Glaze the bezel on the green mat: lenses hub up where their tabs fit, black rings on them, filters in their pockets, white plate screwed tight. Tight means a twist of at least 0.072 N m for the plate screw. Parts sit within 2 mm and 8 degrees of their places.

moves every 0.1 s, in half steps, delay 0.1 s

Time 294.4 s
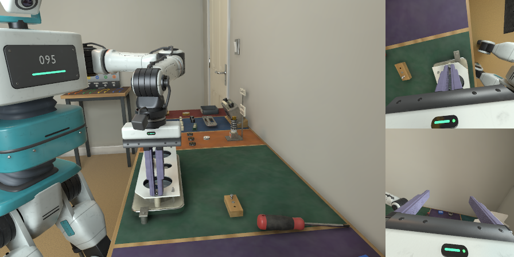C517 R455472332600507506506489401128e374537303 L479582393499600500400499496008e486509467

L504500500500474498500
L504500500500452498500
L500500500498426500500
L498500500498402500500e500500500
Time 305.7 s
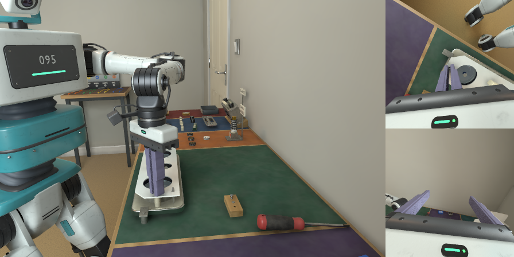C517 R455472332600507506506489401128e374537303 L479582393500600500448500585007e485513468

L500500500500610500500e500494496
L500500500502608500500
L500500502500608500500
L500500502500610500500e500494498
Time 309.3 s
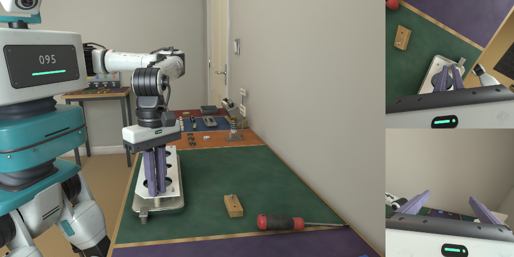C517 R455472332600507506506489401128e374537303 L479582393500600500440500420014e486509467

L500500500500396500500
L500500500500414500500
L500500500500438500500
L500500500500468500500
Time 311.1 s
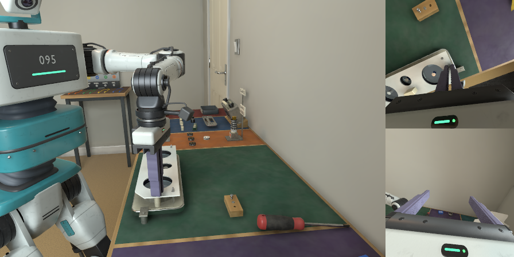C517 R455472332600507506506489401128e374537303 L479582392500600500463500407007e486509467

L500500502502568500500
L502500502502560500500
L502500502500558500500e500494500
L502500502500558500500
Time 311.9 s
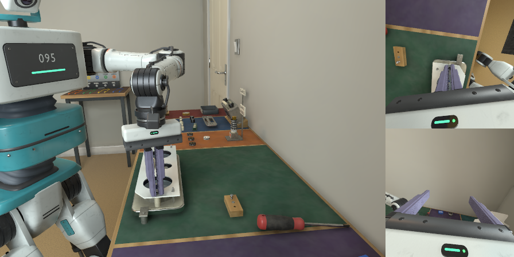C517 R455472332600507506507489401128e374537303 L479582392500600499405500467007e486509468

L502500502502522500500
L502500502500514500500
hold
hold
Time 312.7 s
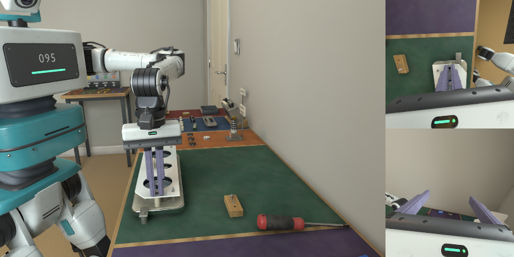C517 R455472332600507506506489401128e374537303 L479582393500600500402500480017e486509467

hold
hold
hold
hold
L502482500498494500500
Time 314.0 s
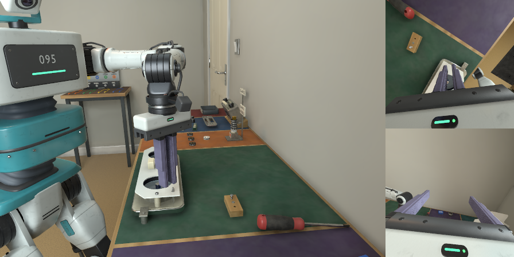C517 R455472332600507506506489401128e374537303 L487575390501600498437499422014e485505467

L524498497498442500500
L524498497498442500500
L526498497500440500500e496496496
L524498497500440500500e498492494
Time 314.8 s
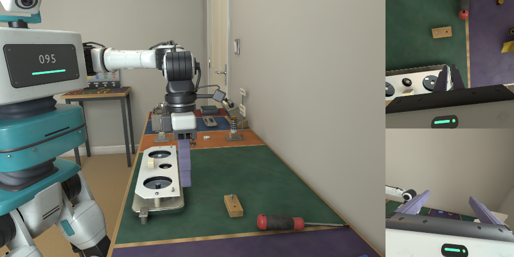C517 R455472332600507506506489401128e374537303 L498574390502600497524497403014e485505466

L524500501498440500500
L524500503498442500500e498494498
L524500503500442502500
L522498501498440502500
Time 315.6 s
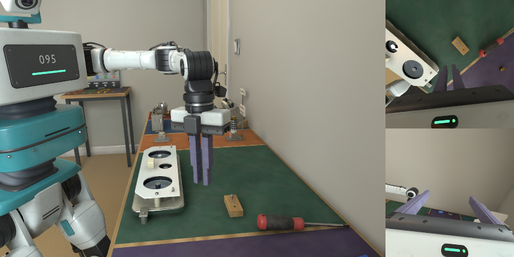C517 R455472332600507506506489401128e374537303 L508574391503600498592497460014e485506465

L520500506498440502500e502496498
L522502507498440502500e502496500
L522502507500442502500e500500498
L520504508500442502500e500502498
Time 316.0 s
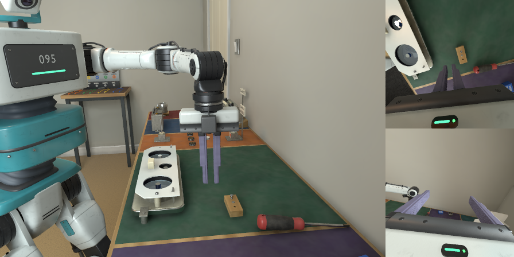C517 R455472332600507506506489401128e374537303 L513575392502600498600498504014e485506464

L520502508500440500500
L520502510500440500500
L518506510498442502500
L518508510498442502500
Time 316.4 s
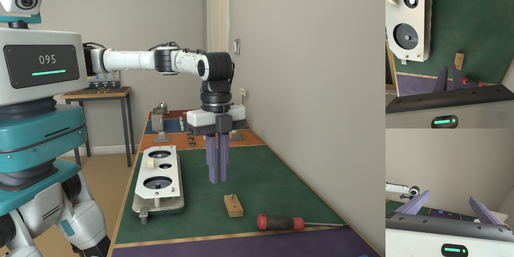C517 R455472332600507506506489401128e374537303 L517576394502600498588500548014e485507464

L518508510500440502500e500500496
L518510510500440502500e500500494
L518512510500440502500e498504500
L518516514500440502500e500510500
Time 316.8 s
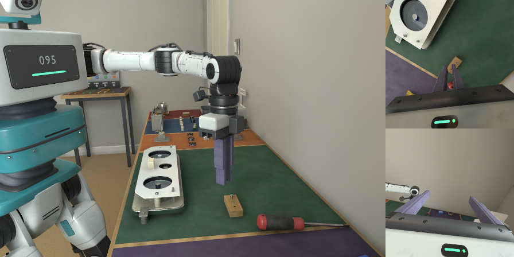C517 R455472332600507506506489401128e374537303 L521578397501600499557501582014e485507464

L516518512500442502500e500506498
L514522512502442502500e496510500
L514520512502446502500e498510496
L512518510500456500500
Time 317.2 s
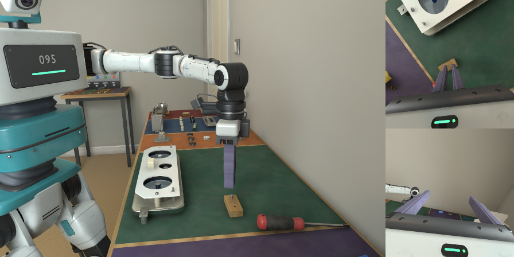C517 R455472332600507506506489401128e374537303 L525582399499600499516501599014e484509463

L508512508500470500500
L504506504500484500500
hold
hold
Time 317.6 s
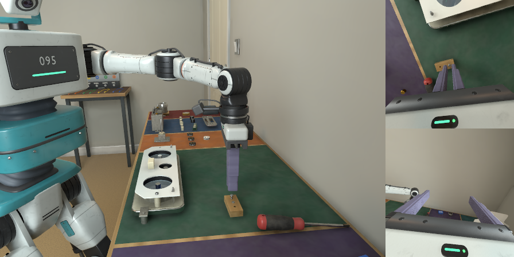C517 R455472332600507506506489401128e374537302 L526584400500600499501501600014e484510463

hold
L500506500502502500506
L498514500
L498520500
L498520500
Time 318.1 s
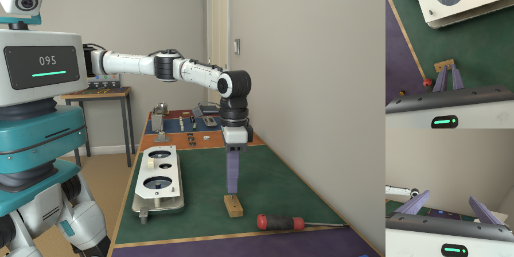C517 R455472332600507506506489401128e374537302 L526587400500600500502500600018e484512462

L498516500
L500512500
L500510500
L498510500
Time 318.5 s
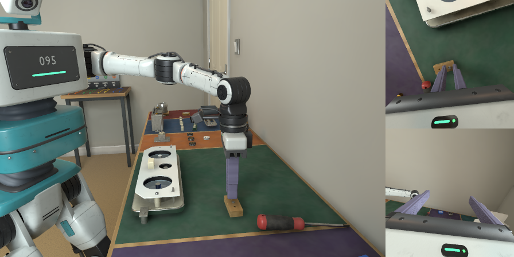C517 R455472332600507506506489401128e374537302 L526590400500600500502500600020e484513462

hold
hold
hold
L502500498500500500480
hold
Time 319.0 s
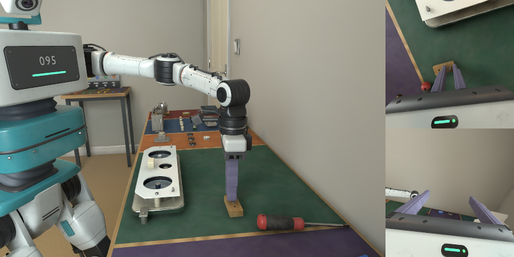C517 R455472332600507506506489401128e374537302 L525590400500600500502500600020e484514462

hold
hold
hold
hold
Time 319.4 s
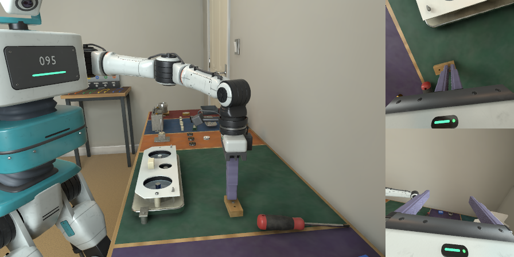C517 R455472332600507506506489401128e374537302 L525590400500600500502500600008e484514462

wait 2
L498478502500502500500
L496460504500506500500
L486464510498524504500
L474480519496546508500
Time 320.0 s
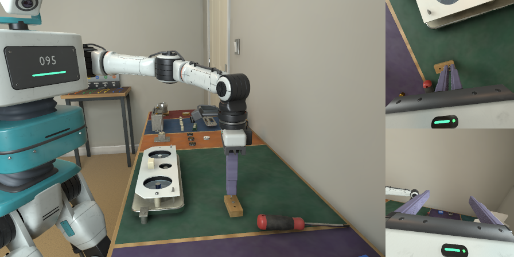C517 R455472332600507506507489401128e374537302 L525585401500600500507500600008e485511465

L469492525496556510500
L469500527494558510500e509498540
L469504527492558510500
L471506527492558508500
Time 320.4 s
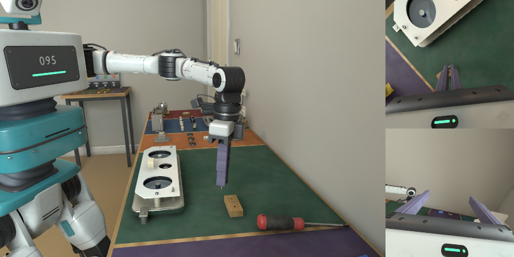C517 R455472332600507506507489401128e374537303 L518583406492600497547506588008e487511475

L471506529492558508500
L471502529490558506500
L471500531488558504500
L473498531488558504500
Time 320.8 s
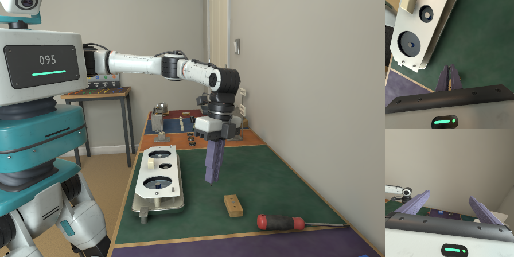C517 R455472332600507506507489401128e374537303 L511584412486599495580514558008e488513485

L475496531488558502500e499498544
L475496533488558500500e499498542
L475494535488558500500e495500548
L475494535486558500500e495500546
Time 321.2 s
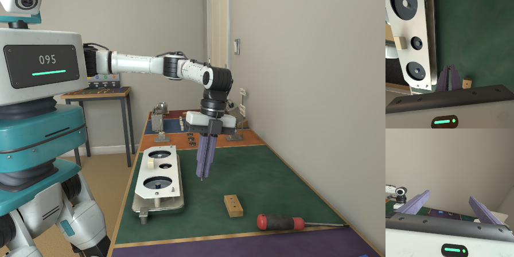C517 R455472332600507506507489401128e374537303 L506583420483598493597518516008e487513495

L475492535486558498500
L475490535488558496500
L477488537488558496500
L477488539488558494500
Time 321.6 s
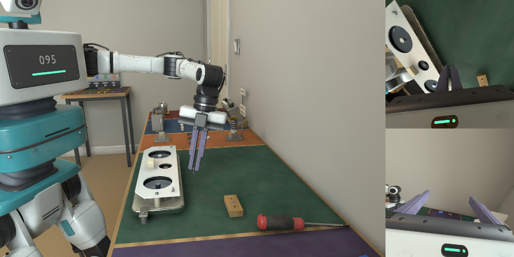C517 R455472332600507506507489401128e374537303 L500581427481598491594515470008e485513505

L477490539488558494500
L477488539488558494500
L477486539488558492500
L475486541490558492500e483490544
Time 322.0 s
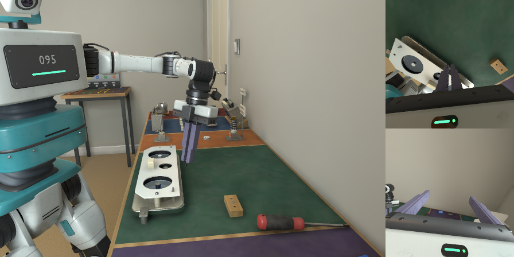C517 R455472332600507506507489401128e374537303 L495579436482598489573506431008e482513515

L475486541492558492500e483490540
L477486541492558490500e481492540
L477488541492558490500e479490543
L475486541492558490500
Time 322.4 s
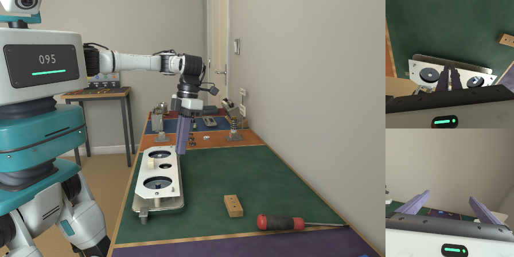C517 R455472332600507506507489401128e374537303 L489576445485598490536496407008e477511525

L475486543494558490500
L475486543496558490500
L473486543498560490500
L473486543500560490500
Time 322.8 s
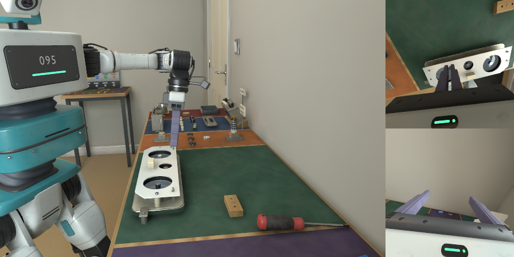C517 R455472332600507506507489401128e374537302 L484573454489599491491490401008e471510534

L473486541500558490500
L473488541500558490500
L473490543502558490500
L473496543504558490500
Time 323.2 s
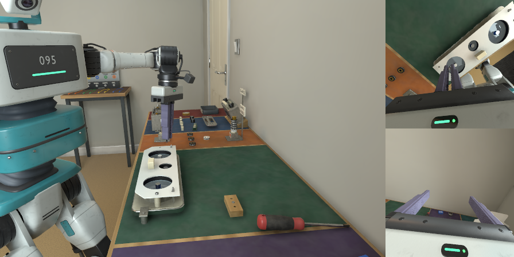C517 R455472332600507506507489401128e374537303 L477570464495600495447493415008e465508541

L471506541506558492500
L473518537506552494500
L485532524504532496500
L494540510502512500500
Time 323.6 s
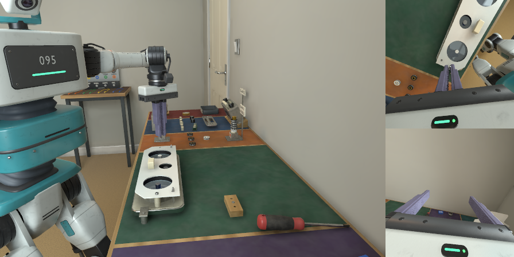C517 R455472332600507506507489401128e374537303 L472572472500600500418500443008e459509546

L498528500
hold
L500500500500500498500
hold
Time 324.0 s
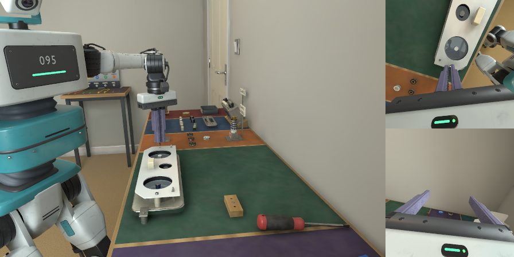C517 R455472332600507506507489401128e374537302 L471577472500600500417500445008e459510546

hold
hold
L500504500
L500510498
L500512498e502494500
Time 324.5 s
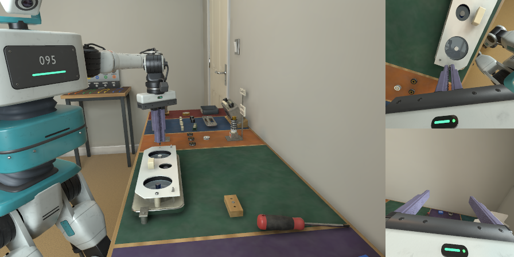C517 R455472332600507506506489401128e374537302 L471577472500600500417501445008e459510546

L500510500e500494500
L500510500
L500510500498500502500
L500510500
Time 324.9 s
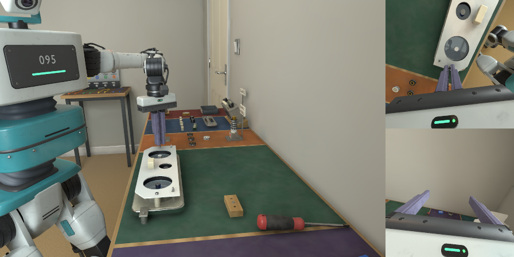C517 R455472332600507506507489401128e374537303 L471580472500600500417500445008e459510546

L500510500500500500500
L500510500
L500506500
hold
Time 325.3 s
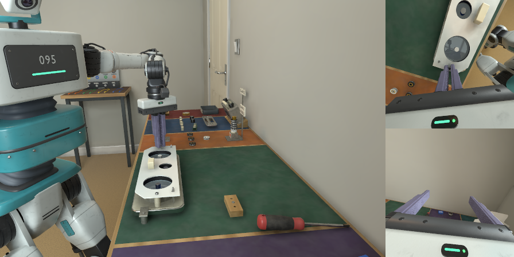C517 R455472332600507506506489401128e374537303 L471582472500600500417500445008e459510546

hold
L502500502500500500510
L502500502500500500506
hold
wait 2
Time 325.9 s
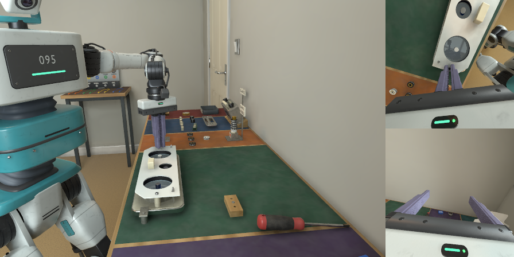C517 R455472332600507506506489401128e374537303 L471582472500600500417499445011e459510546

L500500500
L500500498500490500500
L500500498500460500500
L500500500500430500500
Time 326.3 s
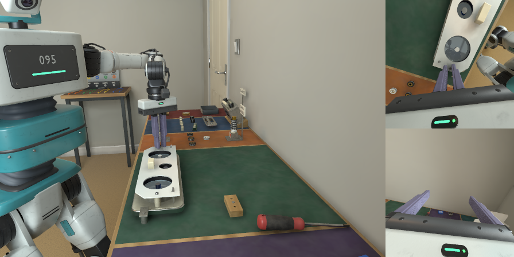C517 R455472332600507506506489401128e374537303 L471582472500600500421500439014e459510546

L498500500500408500500
L498500500502396500500
L500500500502392500500
L502500500500390500500
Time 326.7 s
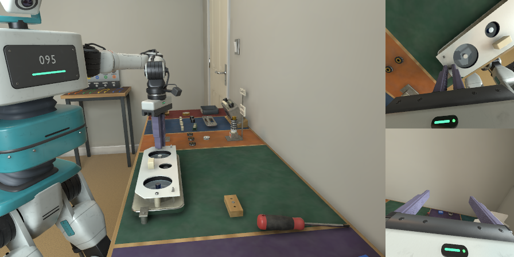C517 R455472332600507506506489401128e374537303 L471582472500600500480500402014e459511546

L500500500500390500500
L500500500500390500500e500494502
L500500500500392500500
L500500500500392500500
